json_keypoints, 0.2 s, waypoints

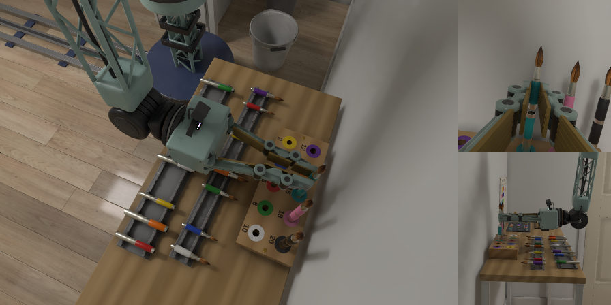R 688 656 956, 2 100 -3, 100 -2 0, 13. Camera 882 595 1427, -36 -15 -92, -37 93 -1
{"arm": {"points": [685.7, 535.9, 959.0, 671.7, 656.1, 955.5, 704.7, 655.5, 955.6]}}

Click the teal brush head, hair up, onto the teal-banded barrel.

{"arm": {"points": [687.2, 536.6, 954.3, 676.6, 656.8, 953.5, 703.6, 656.2, 953.6]}}
